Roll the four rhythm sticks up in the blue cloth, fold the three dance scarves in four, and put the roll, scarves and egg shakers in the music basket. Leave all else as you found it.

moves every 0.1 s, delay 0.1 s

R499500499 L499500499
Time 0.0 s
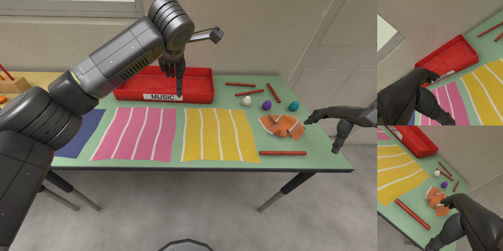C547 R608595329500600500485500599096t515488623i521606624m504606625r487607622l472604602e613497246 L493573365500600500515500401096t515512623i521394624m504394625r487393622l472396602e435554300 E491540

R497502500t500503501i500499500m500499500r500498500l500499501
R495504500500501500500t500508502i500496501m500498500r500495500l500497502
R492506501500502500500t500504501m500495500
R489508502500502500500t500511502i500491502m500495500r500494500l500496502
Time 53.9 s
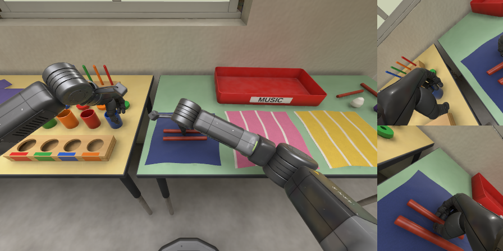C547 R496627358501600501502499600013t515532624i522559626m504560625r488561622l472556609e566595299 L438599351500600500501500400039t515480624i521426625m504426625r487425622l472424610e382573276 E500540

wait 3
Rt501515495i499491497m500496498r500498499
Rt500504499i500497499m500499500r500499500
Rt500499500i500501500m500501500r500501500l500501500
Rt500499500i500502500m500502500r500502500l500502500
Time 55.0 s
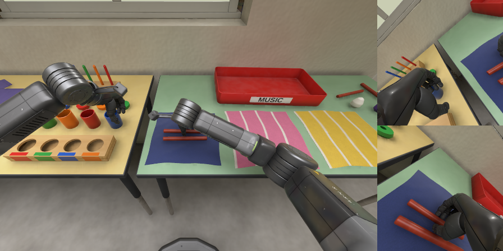C547 R496627358501600501502499600020t515529625i522563626m504564625r488564622l472559609e566595299 L438599351500600500501500400039t515480624i521426625m504426625r487425622l472424610e382573276 E500540

Rt500499500i500504500m500502500r500502500l500508500
Rt500498500m500503500r500503500
Rl500508500
Rl501505500
hold
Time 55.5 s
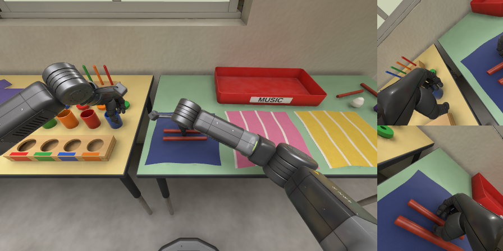C547 R496627358501600501502499600025t515527625i522566626m504567625r488567622l472568609e566595299 L438599351500600500501500400039t515480624i521426625m504426625r487425622l472424610e382573276 E500540

hold
hold
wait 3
R501497499
R501495499r500501500
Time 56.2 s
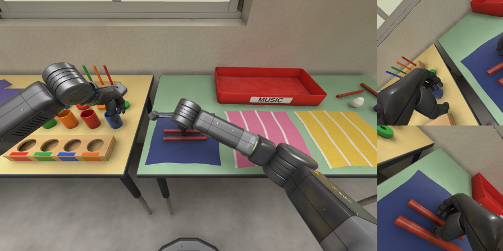C547 R496626357501600500502500600025t515527625i522567626m504567625r488567622l473570609e566595299 L438599351500600500501500400039t515480624i521426625m504426625r487425622l472424610e382573276 E500540

R501491500
R500489500t500499500i499501500m500501500l500501500
R500486499
R501484498t500498500i500502500m500502500r500501500
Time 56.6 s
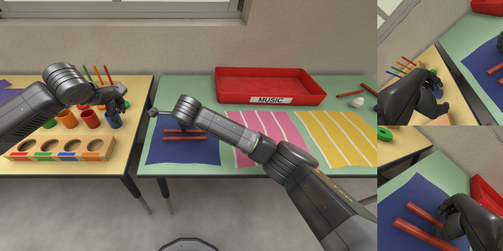C547 R496622358501600501502499600026t515526625i521567626m504568625r488568622l473570609e566593300 L438599351500600500501500400039t515480624i521426625m504426625r487425622l472424610e382573276 E500540

R508480499499503500500t500498500i500503500m500502500r500502500l500502500
R518476500499505501500i500502500
R532473500500507501500t500497500i500503500m500503500r500504500l500504500
R543472500500507500500t500498500i500501500m500501500r500502500l500502500
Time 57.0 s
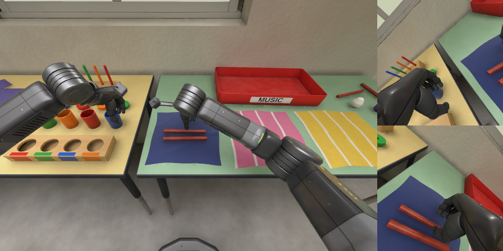C547 R503613358500600500508500600031t515524625i521570626m504570625r488570622l473572609e570590301 L438599351500600500501500400039t515480624i521426625m504426625r487425622l472424610e382573276 E500540

R546475500500508500500t500496500i500503500m500503500r500503500l500503500e530488499
R545479500500510500500t500499500i500501500m500501500r500501500l500501500
R545482499499513500500t500497500i500503500m500503500r500502500l500502500
R544484499499514500500t500499500i500501500m500501500
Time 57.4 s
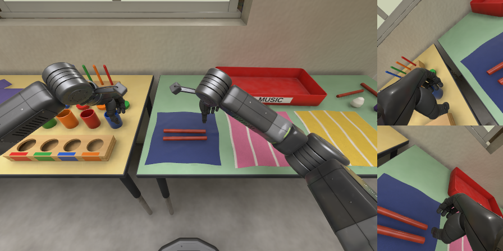C547 R519604358500600500519500598036t515521625i521572626m504572625r488573622l473575609e579587300 L438599351500600500501500400039t515480624i521426625m504426625r487425622l472424610e382573276 E500540

R545487499500514500500t500498500i500502500m500502500r500502500l500502500
R545489499500514499500
R544491499500513499500t500498500l500502500
R539493499500512500500i500501500m500501500r500501500
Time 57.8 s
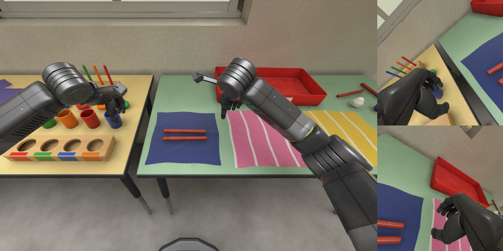C547 R539598358500600500540500592040t515520625i521574626m504574626r488575622l472577609e590584297 L438599351500600500501500400039t515480624i521426625m504426625r487425622l472424610e382573276 E500540

R532496499500510500500e517495493
R524498499500507500500
R514499499500504500500
hold
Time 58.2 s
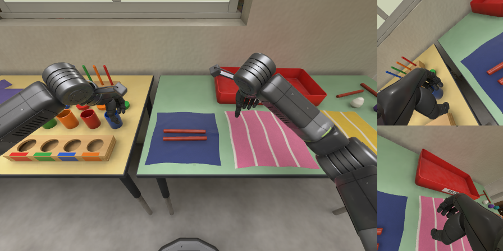C547 R549597358499600500549500587041t515519625i521575626m504575626r488576622l472578609e595583295 L438599351500600500501500400039t515480624i521426625m504426625r487425622l472424610e382573276 E500540

hold
hold
B500499500
B501495500
B502490500
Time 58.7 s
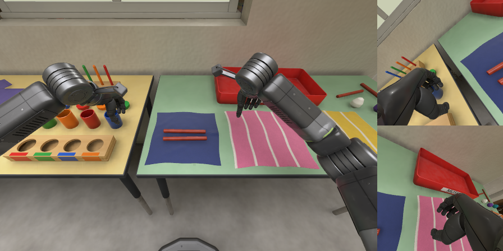C547 R550597358499600500550500587041t515519625i521575626m504575626r488576622l472578609e595583295 L438599351500600500501500400039t515480624i521426625m504426625r487425622l472424610e382573276 E500540

R502501500 B503484500
B505478500
B506473500
B507468500
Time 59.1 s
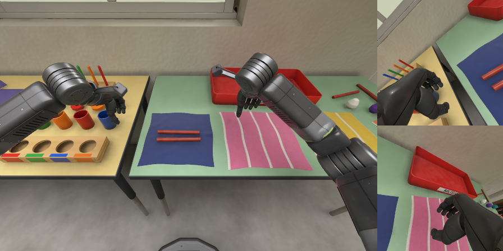C547 R550597358499600500550500587041t515519625i521575626m504575626r488576622l472578609e594583295 L439599351500600500501500400039t515480624i521426625m504426625r487425622l472424610e381573276 E500540

B507463500
B508458500
B509454500
B511450500
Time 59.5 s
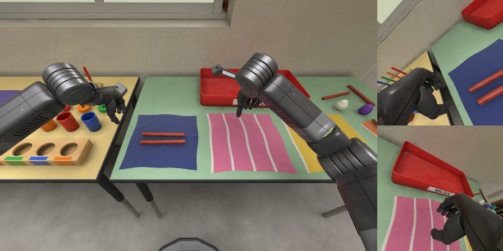C547 R550597358499600500550500587041t515519625i521575626m504575626r488576622l472578609e593583294 L439599351500600500501500400039t515480624i521426625m504426625r487425622l472424610e380573275 E500540

B512446500
B512443499
B512439499
R501500499500500500500 B512436500
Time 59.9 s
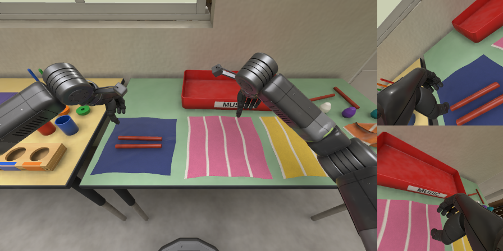C547 R550597358499600500550500587041t515519625i521575626m504575626r488576622l472578609e592583294 L438599351500600500501500400039t515480624i521426625m504426625r487425622l472424610e379573275 E500540

R500500499 B514433500
B514432500
B514430500
B514429500
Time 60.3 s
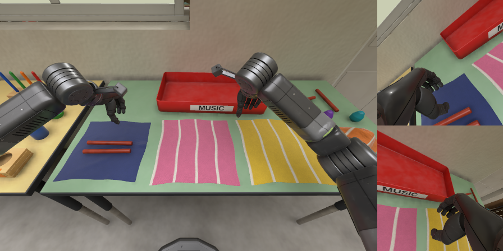C547 R550597358500600500550500587041t515519625i521575626m504575626r488576622l472578609e592583294 L438599351500600500501500400039t515480624i521426625m504426625r487425622l472424610e378573275 E500540

B515428500
B515427500
B515427500
B515428499
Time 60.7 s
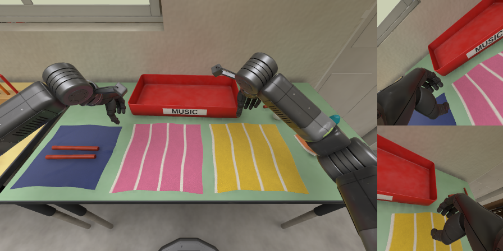C547 R549597358499600500550500587041t515519625i521575626m504575626r488576622l472578609e591583294 L438599351500600500501500400039t515480624i521426625m504426625r487425622l472424610e378573275 E500540

B515428499
B515429500
B514431500
B513434500
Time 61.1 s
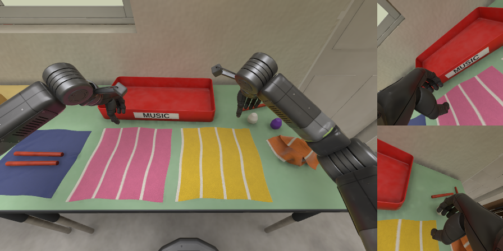C547 R549597358499600500550500587041t515519625i521575626m504575626r488576622l472578609e591583294 L438599351500600500501500400039t515480624i521426625m504426625r487425622l472424610e378573275 E500540

B513437500
B513440500
B512442500
B511445500
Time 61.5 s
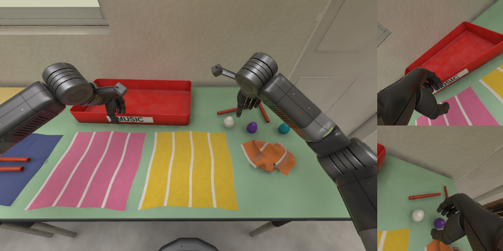C547 R549597358499600500550500587041t515519625i521575626m504575626r488576622l472578609e592583294 L438599351500600500501500400039t515480624i521426625m504426625r487425622l472424610e379573275 E500540

B510449500
B509453500
B509458500
B508464500
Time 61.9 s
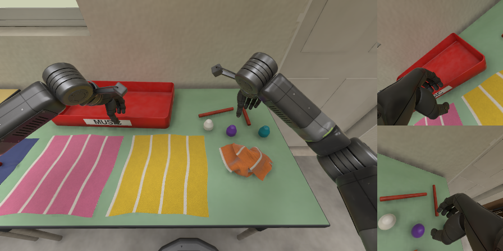C547 R549597358499600500550501587041t515519625i521575626m504575626r488576622l472578609e593583294 L438599351500600500501500400039t515480624i521426625m504426625r487425622l472424610e379573275 E500540

B507468500
B505473500
B504478500
B503484499
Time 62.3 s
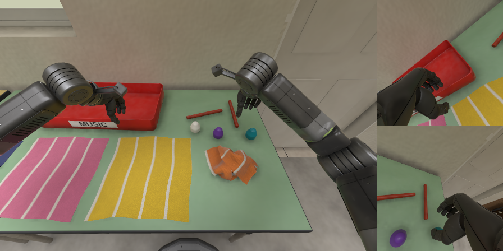C547 R549597358499600500550501587041t515519625i521575626m504575626r488576622l472578609e595583295 L438599351500600500501500400039t515480624i521426625m504426625r487425622l472424610e381573276 E500540

B502490500
B501495500
hold
hold
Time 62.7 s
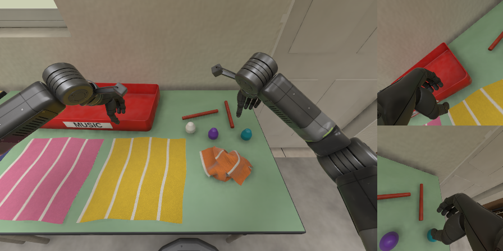C547 R549597358499600500550500587041t515519625i521575626m504575626r488576622l472578609e595583295 L438599351500600500501500400039t515480624i521426625m504426625r487425622l472424610e382573276 E500540

R500500504501504500500
R500501509501509500500t500501500r500499500l500499500
R500502513501513500500
R500503515502515501500i500499500m500499500
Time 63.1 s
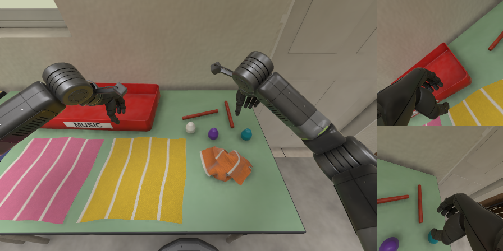C547 R549598362499600501559500581041t515519625i521575626m504575626r488575622l472577609e592583297 L438599351500600500501500400039t515480624i521426625m504426625r487425622l472424610e382573276 E500540

R500505517502517501500
R500507518502519501500t500501500r500499500l500499500
R500509518502519500500m500499500
R500510517503519500500i500499500m500499500l500499500
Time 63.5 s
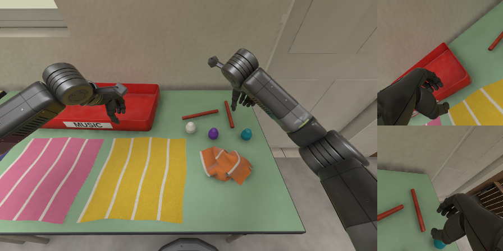C547 R549600368498600503575499566039t515520625i521574626m504574626r488574622l472576609e586583300 L438599351500600500501500400039t515480624i521426625m504426625r487425622l472424610e382573276 E500540

R500512516503519500500l500499500e479496508
R500513516503520501500t500501500i500498500r500499500l500499500
R500514515502520501500m500499500
R500516515502519501500r500498500l500499500
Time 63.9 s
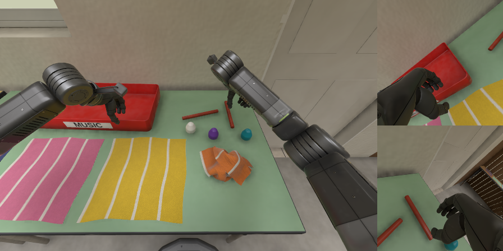C547 R549605375499600506590498543037t515520625i521572626m504573625r488573622l472575609e577581303 L438599351500600500501500400039t515480624i521426625m504426625r487425622l472424610e382573276 E500540

R500518514502519500500t500501500m500499500l500499500
R500521513503519501500i500499500l500498500
R499525510502518501500t500502500m500499500
R500528508502515501500t500501500r500499500
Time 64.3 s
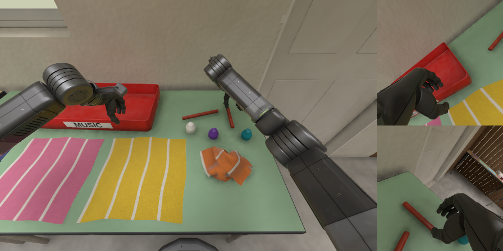C547 R549612381499600509598499518035t515521625i521571626m504572625r488572622l472574609e565580305 L438599351500600500501500400039t515480624i521426625m504426625r487425622l472424610e382573276 E500540

R500525507501512501500t500502500m500499500
R500520505501510501500t500501500m500499500
R500511502
hold
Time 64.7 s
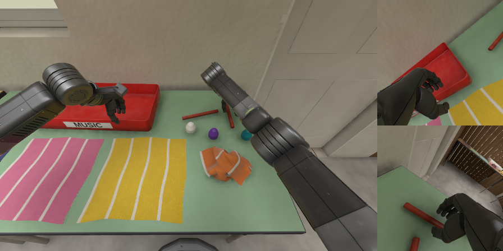C547 R549622384500600510600500501033t515523625i521571626m504571625r488571622l472573609e555579306 L438599351500600500501500400039t515480624i521426625m504426625r487425622l472424610e382573276 E500540

hold
hold
hold
R500501500
R500502500
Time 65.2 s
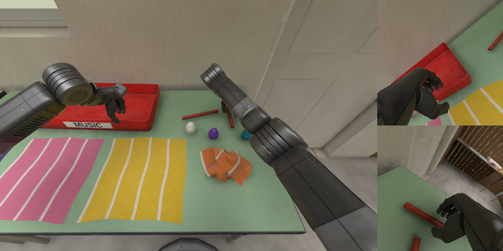C547 R549622384500599510600500501033t515523625i521571626m504571625r488571622l472573609e554579306 L438599351500600500501500400039t515480624i521426625m504426625r487425622l472424610e382573276 E500540

R500503500
R501504499
R501506499
R501506499
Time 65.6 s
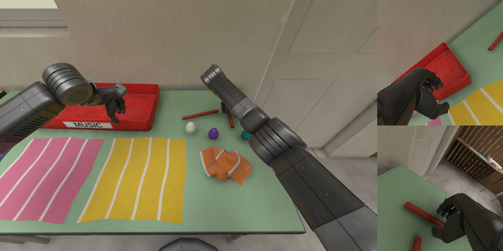C547 R549624384500599510600500501033t515523625i521571626m504571625r488571622l472573609e554579306 L438599351500600500501500400039t515480624i521426625m504426625r487425622l472424610e382573276 E500540

R500506499
R500505500
R501505500
R501504500
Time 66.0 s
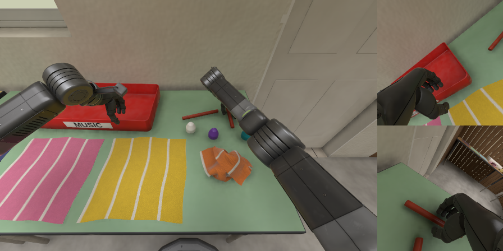C547 R549626385500599510600500501033t515523625i521571626m504571625r488571622l472573609e553579306 L438599351500600500501500400039t515480624i521426625m504426625r487425622l472424610e382573276 E500540

hold
R500501499
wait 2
Rt500503500i500496500m500497500r500497500l500497500
Rt500504499i500496499m500499500
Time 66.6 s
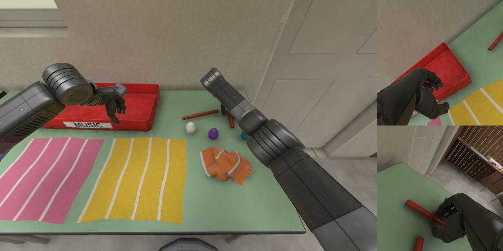C547 R549627385500599510600500501033t515523625i521571626m504571625r488571622l472573609e553580306 L438599351500600500501500400039t515480624i521426625m504426625r487425622l472424610e382573276 E500540

Rt501511498i500493498m500497499l500497500
Rt500503499i500498499m500499499
Rt500506499i500496500m500498500r500496500l500496500
Rt499499501i500499501m500496501
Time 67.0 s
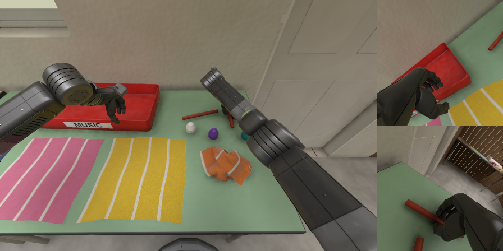C547 R549627385500599510600500501021t515530623i521565625m504568625r488567622l472569609e553580306 L438599351500600500501500400039t515480624i521426625m504426625r487425622l472424610e382573276 E500540

Rt500502500i500499500m500499500
Rt500498501m500499500
Rt500501500i500498500m500499500
Rt501508498i500495499m500497499
Rt500502500i500497500m500496500r500497500l500497500
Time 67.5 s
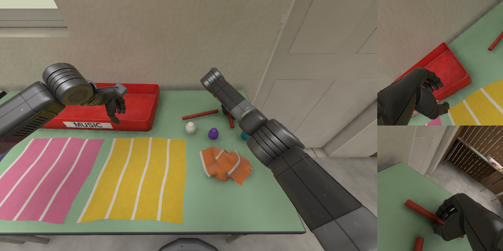C547 R549627385500599510600500501017t515532624i521563625m504565625r488564622l472567609e553580306 L438599351500600500501500400039t515480624i521426625m504426625r487425622l472424610e382573276 E500540

R501501498t500502500i500499500m500499500r500495500l500495500
Rt501509498i500495499m500498500
Rt502518494i500492497m500497498r500497499
Rr500497499
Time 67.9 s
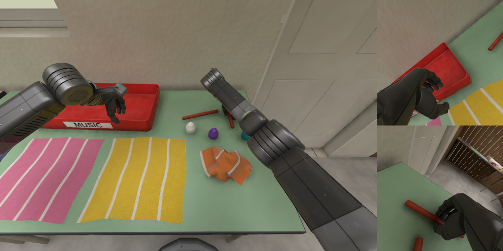C547 R549627385500599510600500501015t515533624i521562625m504563625r488562622l472562609e554580306 L438599351500600500501500400039t515480624i521426625m504426625r487425622l472424610e382573276 E500540

Rt501518494i499490497m500495499r500496499l501498500
Ri499489497r500497499
hold
Rm500496498r501496499
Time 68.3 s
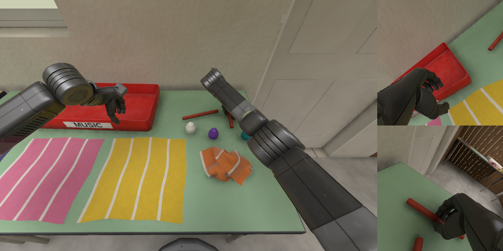C547 R549627385500599510600500501013t516534624i521562625m504562625r487561622l473560609e554580306 L438599351500600500501500400039t515480624i521426625m504426625r487425622l472424610e382573276 E500540

R500501499
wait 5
R500499499
R500496499 L501500499
R500491499 L503499500
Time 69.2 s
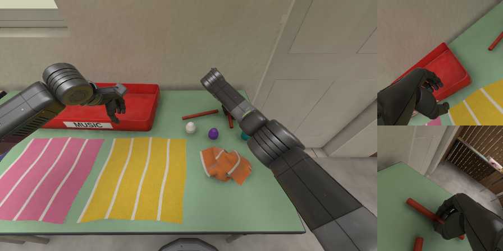C547 R549627384500599510600500501013t516534624i521562625m504562625r488560622l473560609e553580306 L438599351500600500501500400039t515480624i521426625m504426625r487425622l472424610e382573276 E500540

R501486499 L504499501
R501482499t499517494r500497499 L506499503
R501478499 L507500504
R503473497500496500500 L511500506500499500500
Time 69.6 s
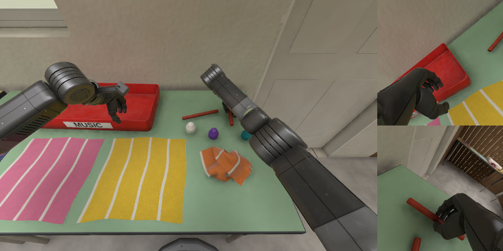C547 R549622384500599510600500501013t516534624i521562625m504562625r488560622l473560609e554579306 L440599352500600500501500400039t515480624i521426625m504426625r487425622l472424610e383573277 E500540

R505468494500491500500e526498501 L516501508501497500500
R509463490500485500500e537500499 L525500513502496501500
R512462487500483500500e542497497 L532500516502495501500
R514472486500482501500e541499493 L534499517501495500500
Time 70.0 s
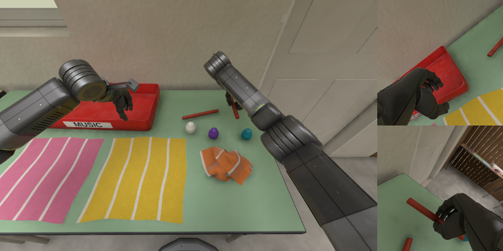C547 R551607382499599510599500516013t516534624i521562625m504562625r488560622l473560609e568577306 L448599357500600501505501400039t515480624i521426625m504426625r487425622l472424610e391574286 E500540

R513485486500481501500e538504491 L533501515501496500500
R512494486500481500500 L532501515501496500500
R511497485500482500500 L533502514501496500500
R511497485499482500500 L533502513501496500500
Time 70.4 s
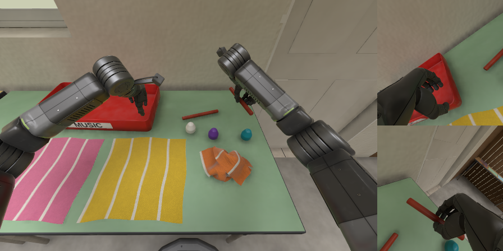C547 R556601376496599510591500541013t516534624i521562625m504562625r488560622l473560609e583580302 L461599364500600502511502401039t515480624i521426625m504426625r487425622l472424610e404575295 E500540

R511498485499481500500 L533502512501497500500
R511498485500481500500 L532503513501497500500
R511498485500481501500 L533504513501496500500r500501500
R511498485500482501500 L533504512501496500500t500496500i500502500m500501500e534496514
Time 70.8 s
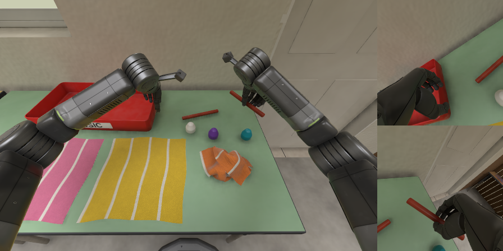C547 R560600370494599508577500563013t516534624i521562625m504562625r488560622l473560609e595582295 L474600370500600502516502401039t515480624i521426625m504426625r487425622l472424610e417575302 E500540

R511499485500482500500t498516494i500488496m500497499 L533505511501496500500t500500501i500501500e534495512
R511499486500482500500 L532505511501496500500t500496500i500501500
R510499486500481500500 L532506511501497500500t500501500l500501500
R510499487500481500500 L532507510501497500500t500501500
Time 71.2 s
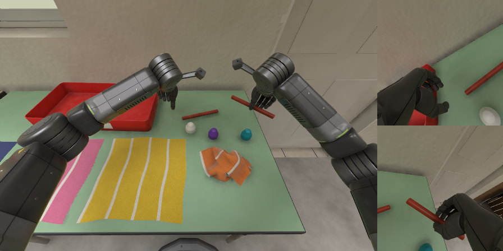C547 R564599366492599507561500579013t515534624i521562625m504562625r488561622l473560609e603583290 L486602374499600503521503402037t515479625i521427625m504427625r487426622l472424610e427573305 E500540

R509500487500482500500 L531507509501496500500
R509500488500482500500 L530508509501496500500
R508500488500481500500e522495481 L528511509500497500500t500499500i500499500r500501500
R507500489500481501500 L527518508500498500500t500499500i500501500m500501500
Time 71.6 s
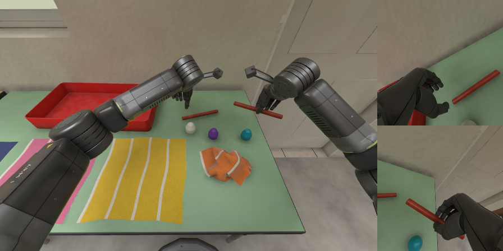C547 R568599360490599504536500593013t515534624i521562625m504562625r488561622l473560609e614583280 L500605379499600503526503404037t515479625i521427625m504427625r487426622l472424610e445573308 E500540

R507500489500482501500 L527525507501498500500i500499500m500499500l500501500e531499499
R506500491500483500500 L525529506501498500500i500501500m500501500e528495498
R505499492500485500500 L521530505e526493498
R504500494499487500500 L516527503e522496498
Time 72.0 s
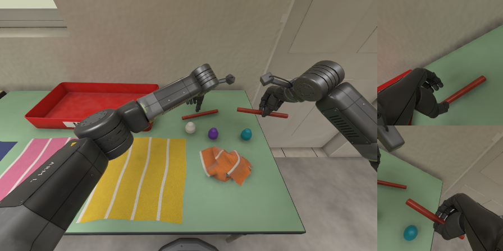C547 R571599356490599501511500599013t515534624i521562625m504562625r488561622l473560609e620581274 L511615382499600503529503404036t515478625i521427625m504427625r487427622l472425610e457571307 E500540

R503500495500490500500 L512520503501499500500e518500496
L506511501
hold
hold
